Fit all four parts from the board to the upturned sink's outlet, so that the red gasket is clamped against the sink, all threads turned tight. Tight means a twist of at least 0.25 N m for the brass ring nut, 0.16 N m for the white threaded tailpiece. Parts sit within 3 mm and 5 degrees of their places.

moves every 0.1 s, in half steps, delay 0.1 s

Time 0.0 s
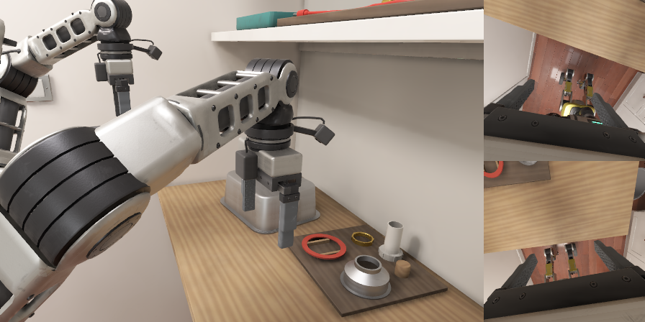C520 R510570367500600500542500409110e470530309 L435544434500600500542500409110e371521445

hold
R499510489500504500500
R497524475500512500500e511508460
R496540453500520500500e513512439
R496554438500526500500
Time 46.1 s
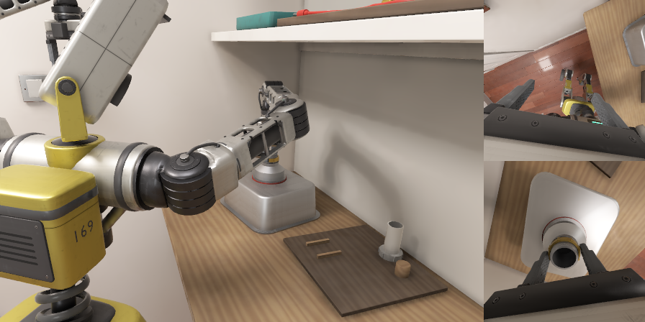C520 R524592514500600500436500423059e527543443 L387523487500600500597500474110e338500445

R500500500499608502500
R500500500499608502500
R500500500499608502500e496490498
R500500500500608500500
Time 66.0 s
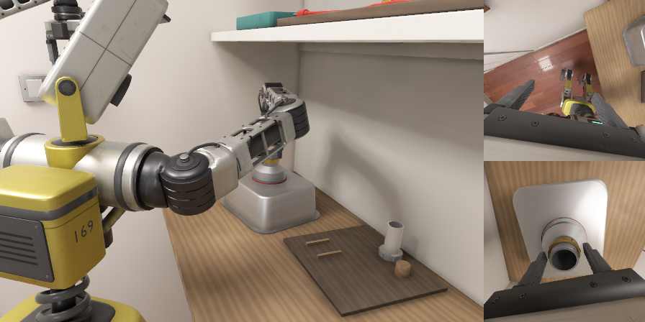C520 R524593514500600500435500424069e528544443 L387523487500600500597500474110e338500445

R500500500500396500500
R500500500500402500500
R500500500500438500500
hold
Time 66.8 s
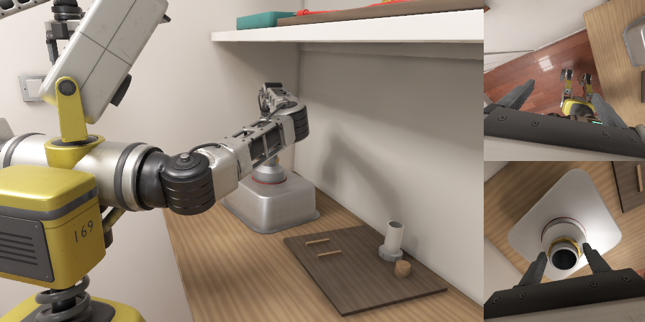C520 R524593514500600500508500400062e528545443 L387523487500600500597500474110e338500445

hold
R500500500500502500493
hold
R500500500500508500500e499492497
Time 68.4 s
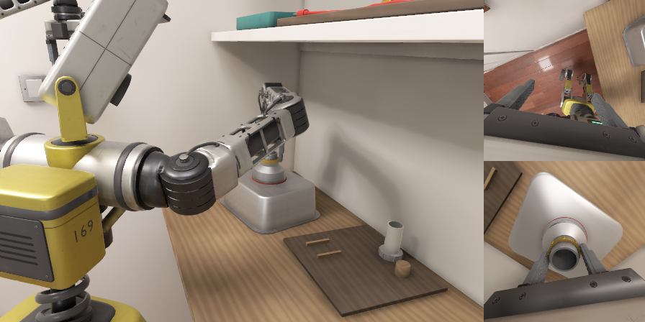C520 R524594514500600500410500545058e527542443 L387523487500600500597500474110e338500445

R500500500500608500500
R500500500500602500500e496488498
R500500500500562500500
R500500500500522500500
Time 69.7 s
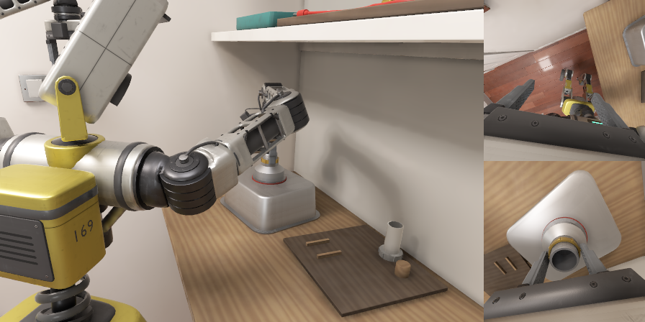C520 R524594514500600500488500599059e526540442 L387523487500600500597500474110e338499445

hold
R500500500500502500504
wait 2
R500500500500524500500
R500500500500544500500
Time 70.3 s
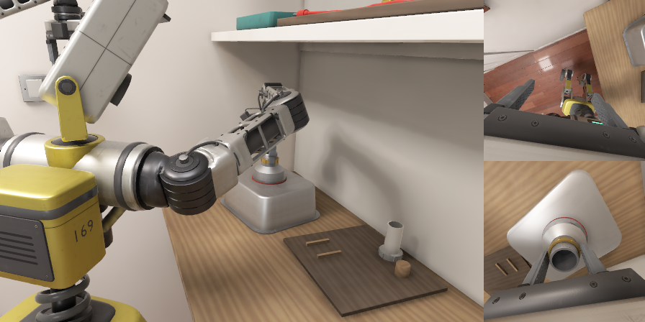C520 R524594514500600500496500600059e526540442 L387523487500600500597500474110e338499445

R500500500500532500500
R500500500500512500500
R500500500500502500504
hold
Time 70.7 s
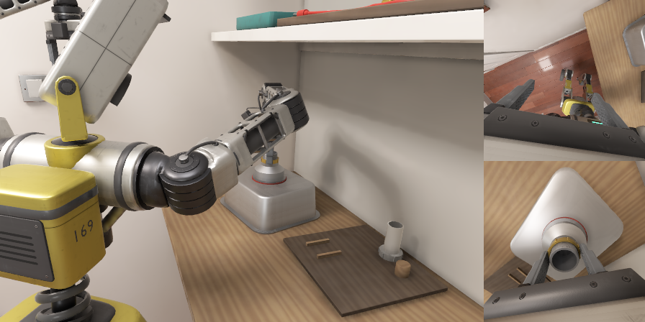C520 R524594514500600500511500599057e526540442 L387523487500600500597500474110e338499445

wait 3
R500500500500522500500
R500500500500542500500
R500500500500530500504
hold
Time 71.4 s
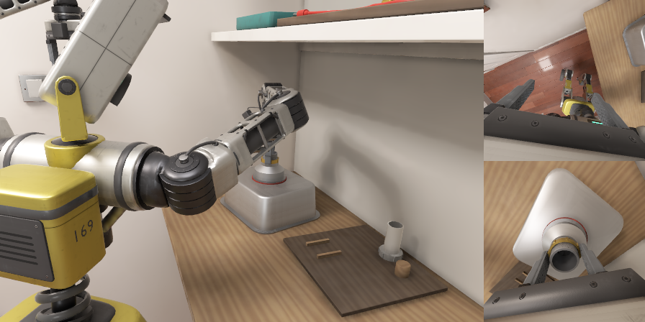C520 R523594514500600500526500597057e526539442 L387523487500600500597500474110e338499445

R505500498500506500500
hold
hold
hold
R507500499500504500519
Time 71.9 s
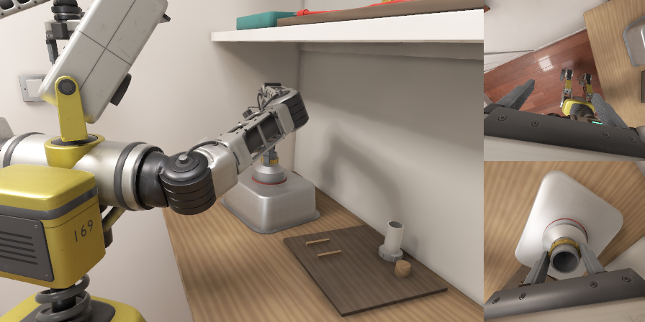C520 R523594515500600500529500596057e526539442 L387523487500600500597500474110e338499445

hold
hold
hold
R498486499
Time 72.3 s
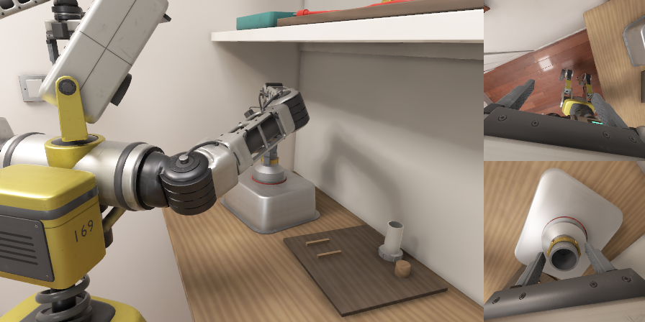C520 R524594514500600500531500595076e526539442 L388523487500600500597500474110e338499445

R498464499
R505450496500494500500
R514450487500482500500
R522464480500472500497
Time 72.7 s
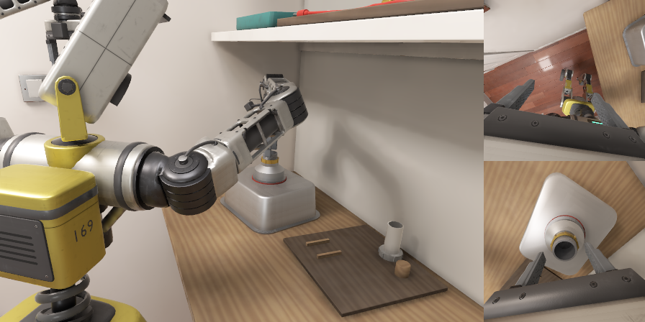C520 R525586514500600500527500596076e525537442 L387523487500600500597500474110e338499445

R526486475500466500500
R527500473500464500500
R528504472500462500500
R527502473500462500500
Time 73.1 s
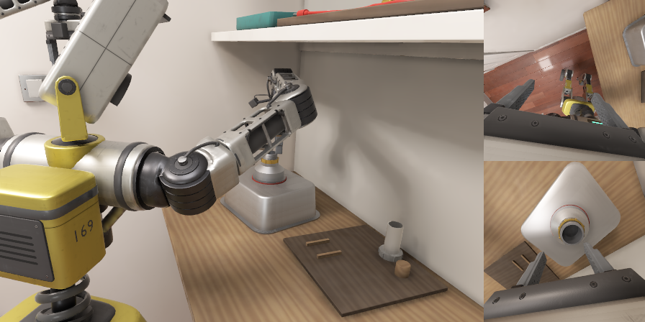C520 R531583507500600500497500600073e531536435 L387523487500600500597500474110e338499445

R527502473500464500500
R527502473500464500496
R529502474500464500500
R529504474500464500500
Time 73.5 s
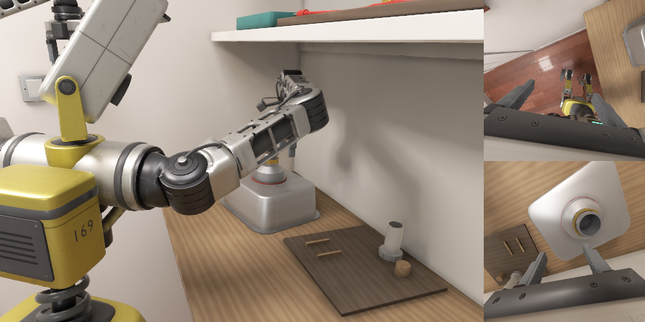C520 R537583502500600500473500596069e535536431 L387523487500600500597500474110e338499445

R527506473500462500500
R527506473501462498500e516500472
R527506473500464500500
R527508473500464500497
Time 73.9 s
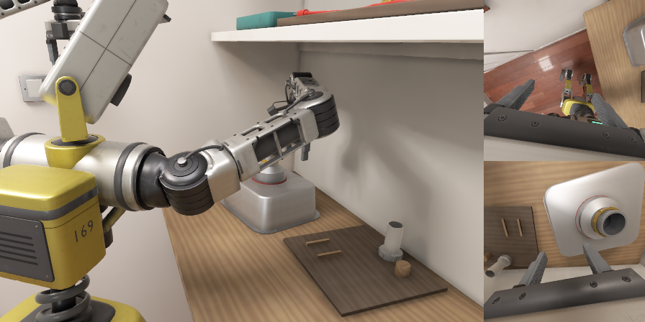C520 R543584496500600500446500584069e539537425 L387523487500600500597500474110e338500445

R527510473500464500497
R526512475500462500500
R526512475500462500500
R526510475500464500500
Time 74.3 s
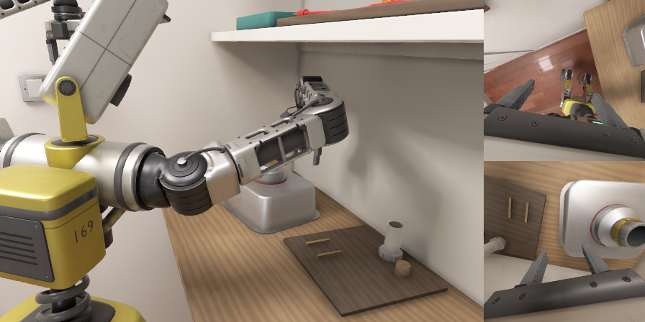C520 R549587490500600500425500566066e543540419 L387523487500600500597500474110e338500445

R525510473500464500500
R527512473500464500500
R526512475500462500500
R526510475500462500500
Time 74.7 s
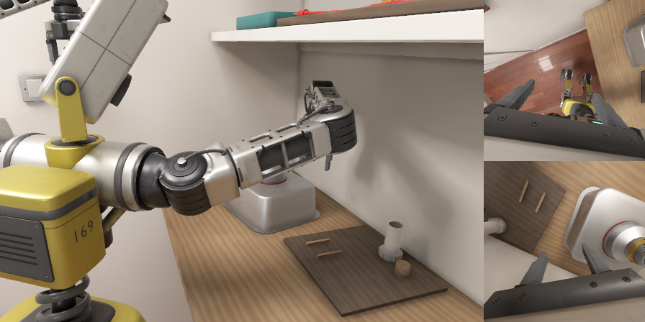C520 R555589484499600500409499542066e546542414 L387523487500600500597500474110e338500445

R527510473501464498500
R527510473501464498500
R526510475500464500500
R526512475498462499500
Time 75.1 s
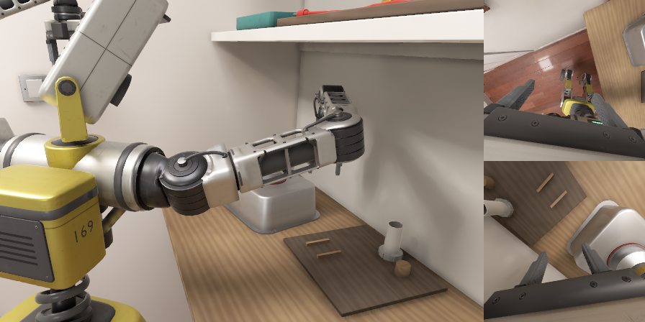C520 R561591479500600501401500514066e548545408 L387523487500600500597500474110e338500445

R526512475498462499500
R526510475500464500497
R527510473500464500500e505504478
R527512473500462500500e505504478
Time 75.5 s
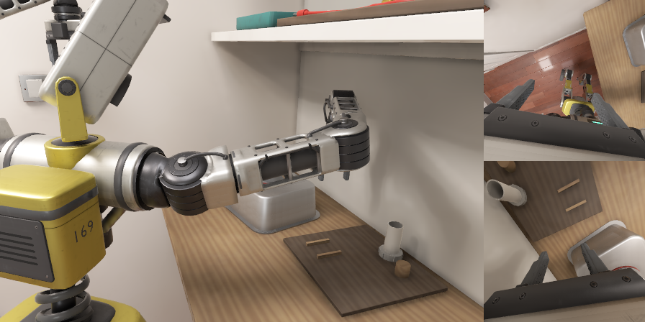C520 R567594473500600500401500486063e550547404 L387523487500600500597500474110e338500445

R526510475500462500500
R526510475500464500500
R527512473500464500500
R527512473500464500500
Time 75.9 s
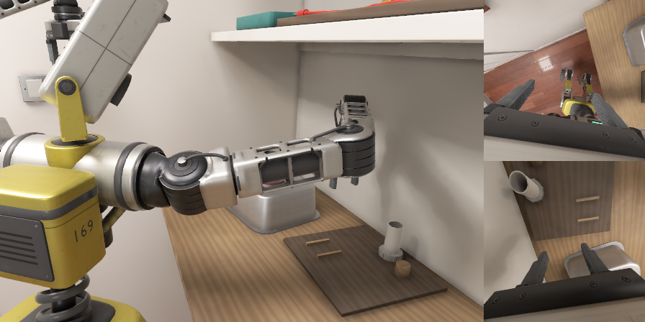C520 R573597466500600500411500455063e551549398 L387523487500600500597500474110e338500445

R526510475500464500500
R526510475500462500500
R527510473500462500500
R527510473500464500500
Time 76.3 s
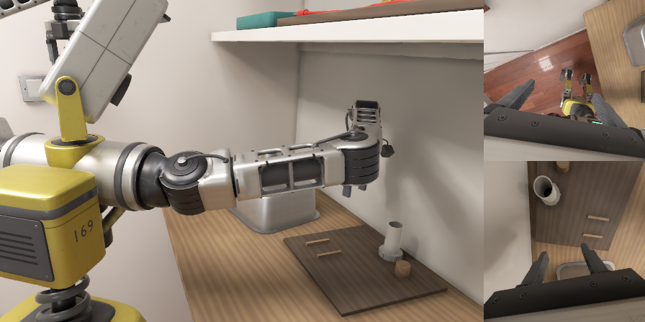C520 R578599462500600500425500434063e551551396 L387523487500600500597500474110e338500445

R526512475500464500500
R526512475501462498497
R527510473501462498500
R527510473500462500500
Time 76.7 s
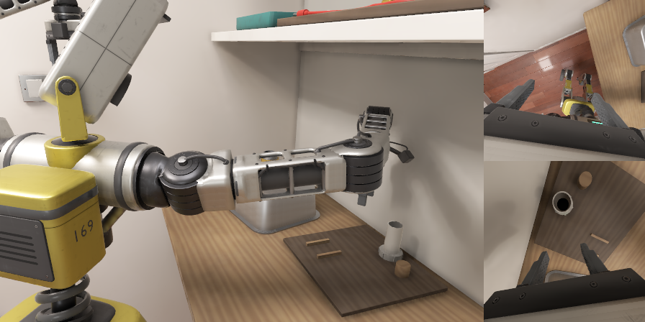C520 R585601455500600500450500413060e552554391 L387523487500600500597500474110e338500445

R526512475500464500500
R526512475500464500500
R526510475498462499500
R526510475500462500500
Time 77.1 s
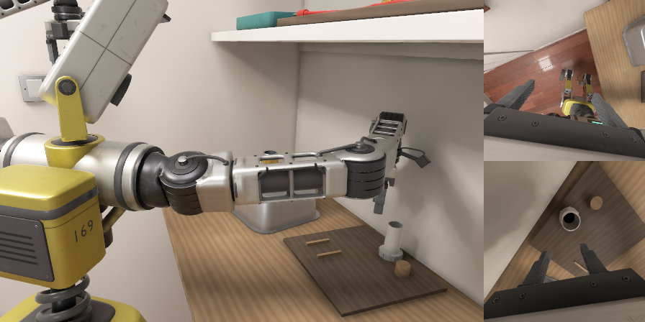C520 R590604450500600500473500404060e552555389 L387523487500600500597500474110e338500445

R527510473500464500500
R527510473500464500500
R524510476500464500500
R519508481501470498497
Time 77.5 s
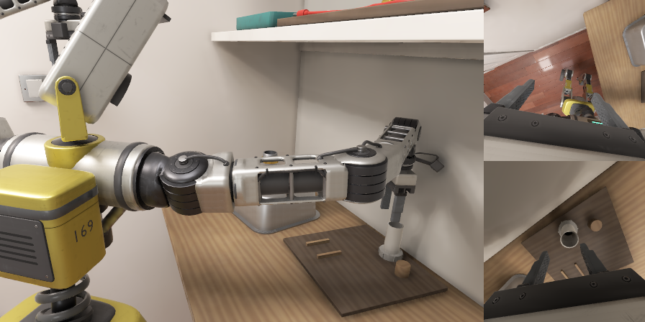C520 R597606444499600500504500400060e552556387 L387523487500600500597500474110e338500445

R514506485501480498497
R509504491500488500500
R504502497
R502500501
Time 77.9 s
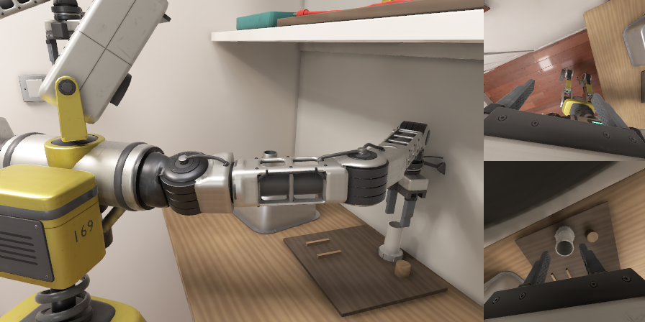C520 R599607441500600500515501401057e552557387 L387523487500600500597500474110e338500445

hold
hold
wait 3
R498518499
R499538497498500499500
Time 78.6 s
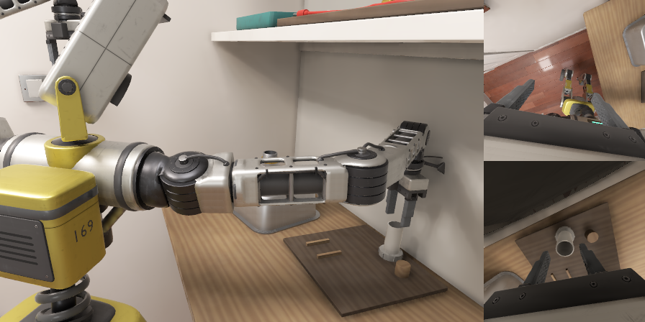C520 R599607442500600500515500401057e552557387 L387523487500600500597500474110e338499445

R499556497
R500564500
R500560500
R500550500
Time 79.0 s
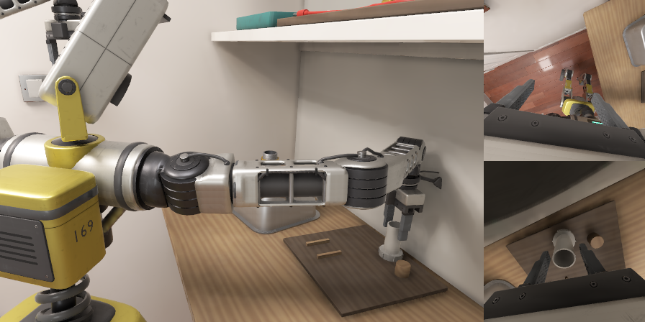C520 R599620441500600499515499401057e552559387 L387523487500600500597500474110e338500445

R500536500e499500506
R500522500e499498506
R500510500e499498502
hold
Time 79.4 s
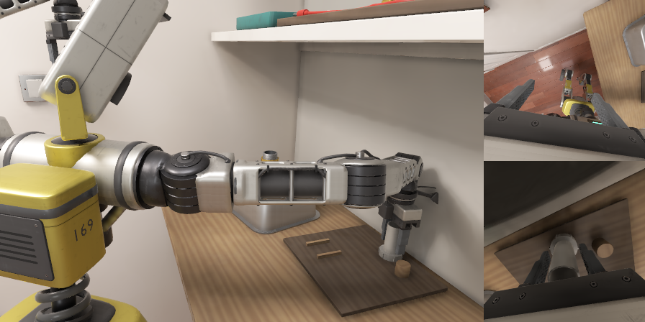C520 R599627441500600499515499401057e552559388 L387523487500600500597500474110e338499445

hold
R500500500500500500493
hold
R500500500500500500493
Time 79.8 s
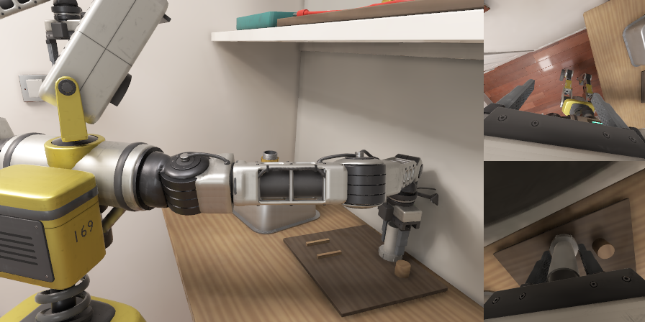C520 R599627441500600500515500401050e552559388 L387523487500600500597500474110e338500445

hold
R500500500500500500493
hold
R500500500500500500493
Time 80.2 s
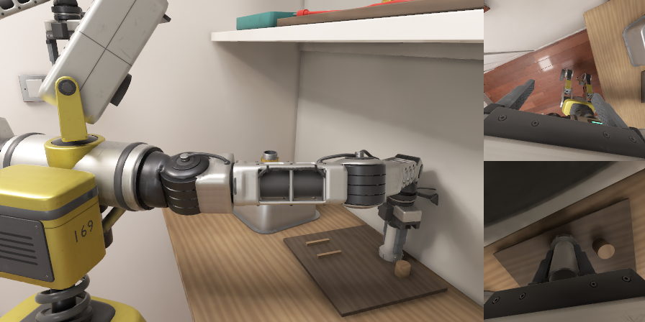C520 R599627441500600500515500401037e552559388 L387523487500600500597500474110e338500445

hold
hold
R500500500500500500504
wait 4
R500476500
R499450502
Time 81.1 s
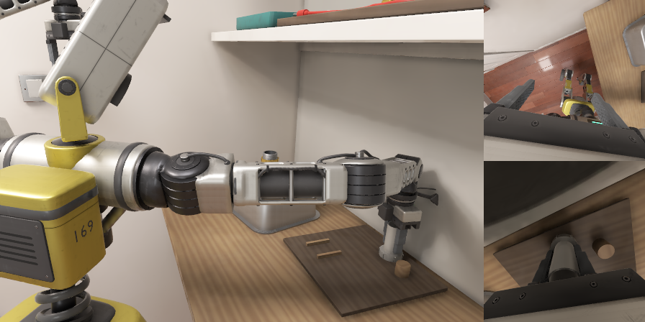C520 R599625441500600500515499401037e552559387 L388523487500600500597500474110e338500445

R488430510500496500500
R475422523500490500500
R457432543500484500500
R440450559500478500500
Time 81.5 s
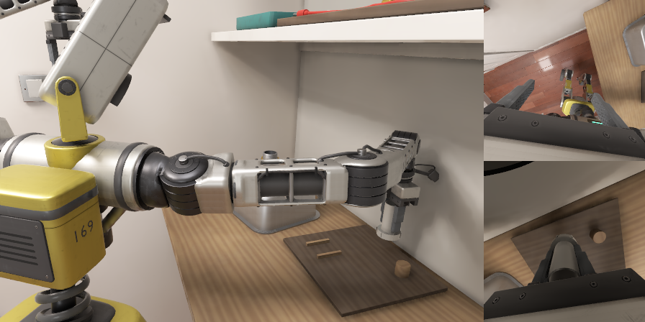C520 R594610446500600500522500402037e552556387 L387523487500600500597500474110e338500445

R432458566499476502500
R429460567499474502500
R429460567500474500500e495470540
R432460566500476500500e492470541
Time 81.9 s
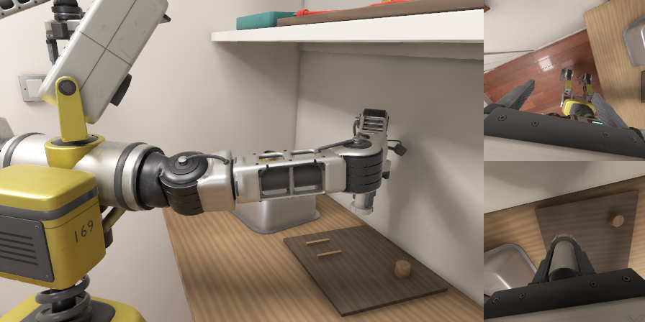C520 R578601461500600499541499409037e552552395 L387523487500600500597500474110e339500445

R432458566502476501500
R429462567501474503500
R432460566500474500500
R432460566500476500500
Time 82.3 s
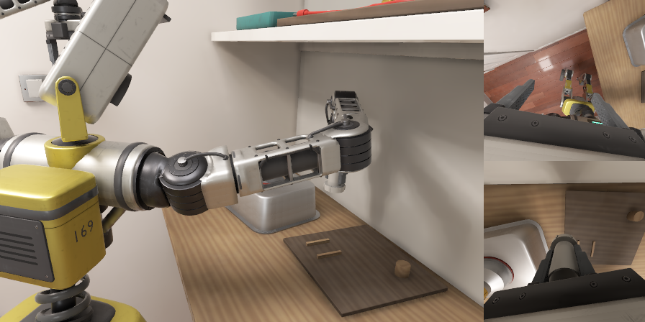C520 R565593474500600500556500417037e550547403 L388523487500600500597500474110e338500445

R430460565500476500500
R430460565500474500500
R431460568500474500500e463468564
R431462568500476500500
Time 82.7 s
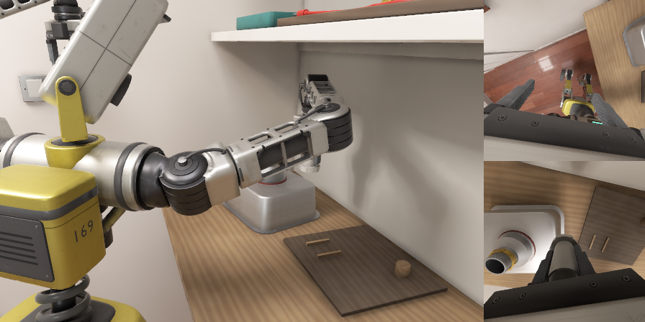C520 R547583491500600499572499431037e542540421 L388523487500600500597500474110e338500445

R431466568502476501500
R429478569502474501500
R429490567500476500500
R436498564500478500500
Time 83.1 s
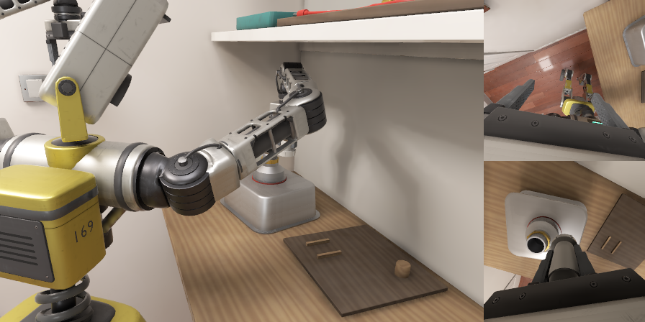C520 R534577505500600500583500444037e534537432 L388523487500600500597500474110e338500445

R451502547500484500500
R468504531500490500500
R486504515503494499500
R495502506
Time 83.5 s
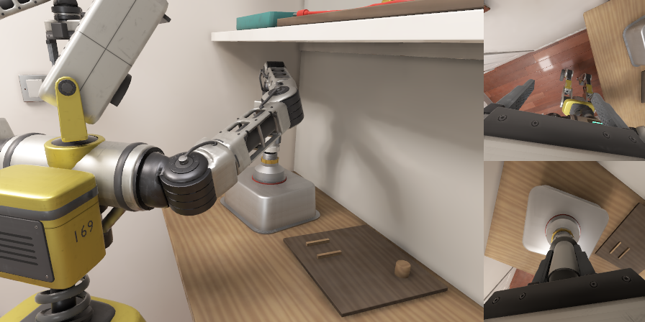C520 R524578514500600500589500454037e524537443 L387523487500600500597500474110e338500445

hold
hold
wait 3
R502508501
R502516501
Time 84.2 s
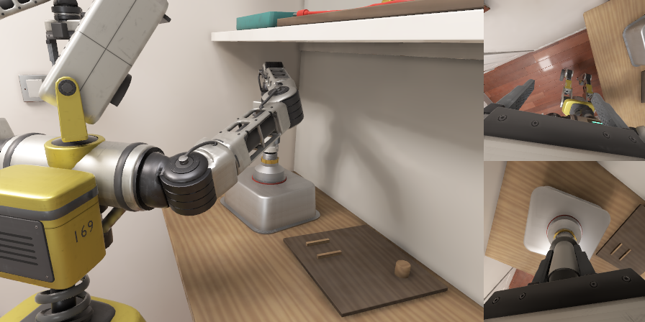C520 R524578514500600500589500454037e524537443 L387523487500600500597500474110e338500445

R500520500
R500516500
R500508500
R500504500499500502500
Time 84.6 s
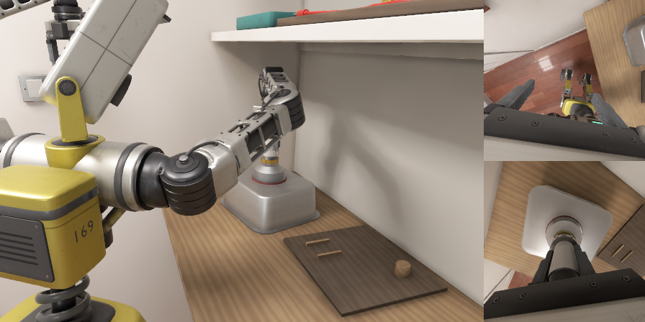C520 R524582514500600500589500454037e525539443 L387523487500600500597500474110e338500445

hold
hold
R500504500499546502500
R500504500499592502500
R500504500499608502500e498492499
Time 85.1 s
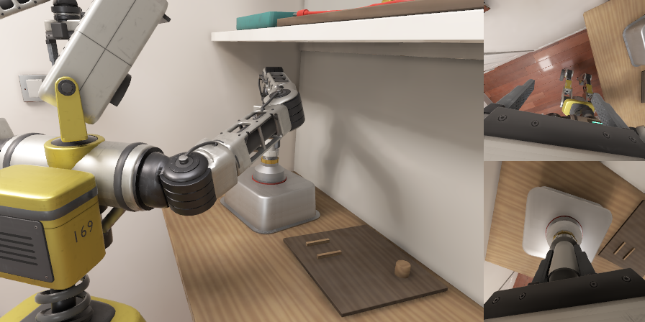C520 R524582514500600500582500442037e525539443 L387523487500600500597500474110e338500445

R500504500499610502500
R500504500499610502500
R500504500499608502500
R500504500499608502500
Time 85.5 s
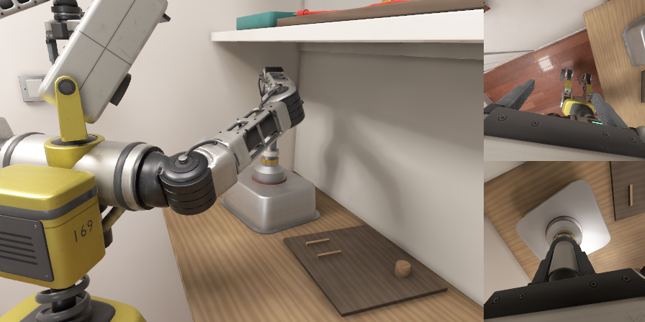C520 R524582514501600500512500401037e524537443 L387523487500600500597500474110e338499445

R500504500499610502500
R499504502499610502500e495492497
R499504502499610502500
R499504502500610500500
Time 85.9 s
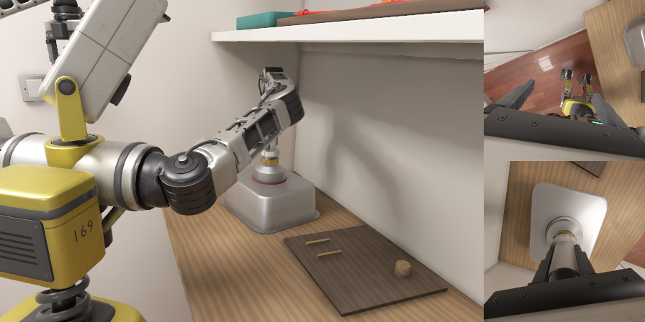C520 R524582514500600499427500431037e523535443 L387523487500600500597500474110e338500445

R500504500500608500500
R500504500500608500500
R500504500500610500500
R502504501500610500500
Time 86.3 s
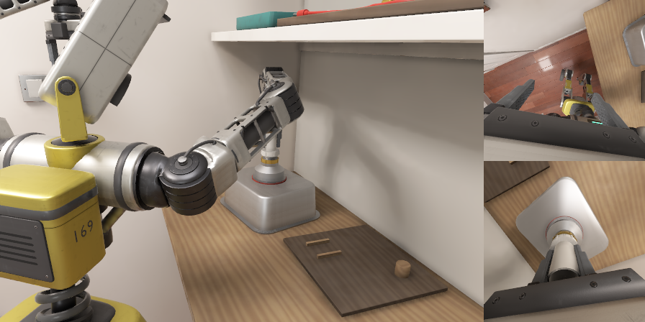C520 R524582514500600499400500508037e523534443 L387523487500600500597500474110e338500445

R502504501500608500500e494490499
R502504501500608500500
R502504501500610500500
R502504501500610500500
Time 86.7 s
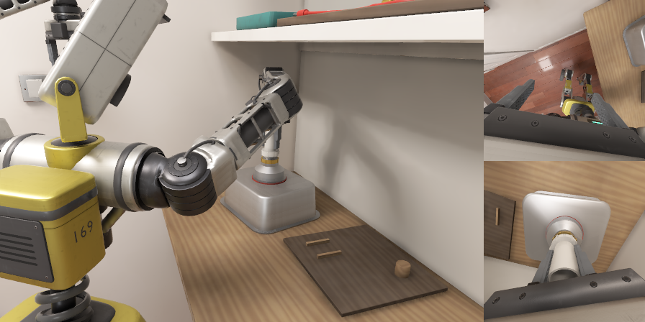C520 R524582514500600500438500579037e522533443 L387523487500600500597500474110e338500445

R502504501500610500500
R502504501500610500500
R502504501500608500500
R500504500500608500500
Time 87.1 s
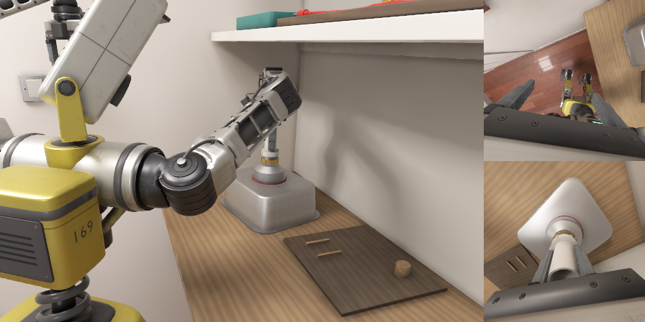C520 R524582514500600500517500598037e521531442 L387523487500600500597500474110e339500445

R500504500500610500500
R500504500500610500500
R500504500500602500500
R501504498500562500500
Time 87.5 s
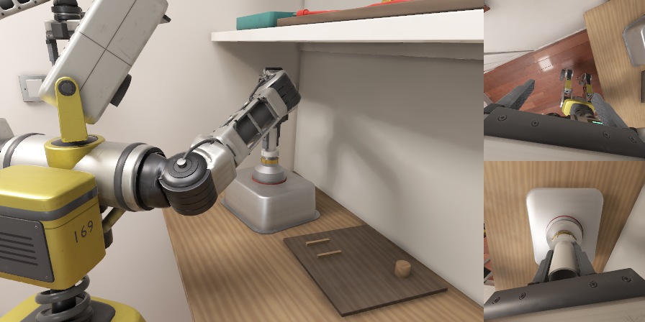C520 R524582514500600500579500562037e520530442 L387523487500600500597500474110e339500445

R501504498500522500500
hold
hold
R500504500500498500511
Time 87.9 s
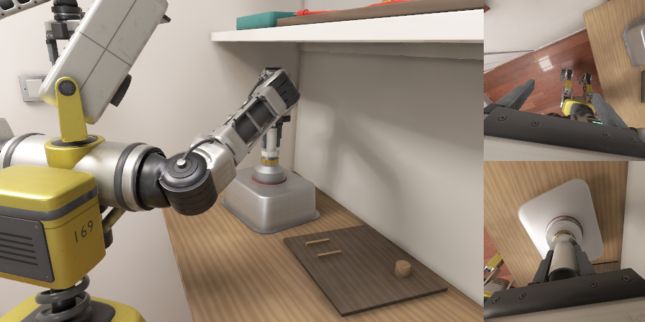C520 R524582514500600500593500537037e520529442 L387523487500600500597500474110e339500445

hold
hold
R500500500500500500500
R500498500500492500500
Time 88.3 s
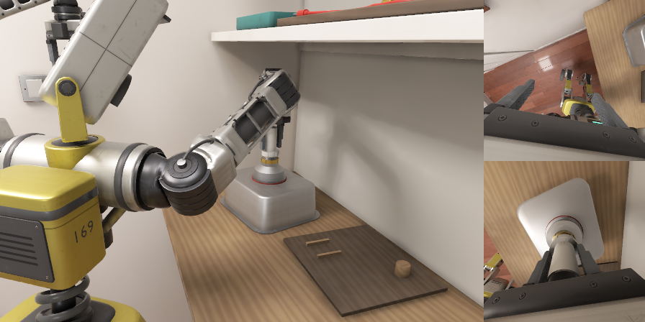C520 R524583514500600500593500538048e520530442 L387523487500600500597500474110e339500445

R500498500500456500500
R500500500500416500500
R500500500500398500500
R500500500500394500500
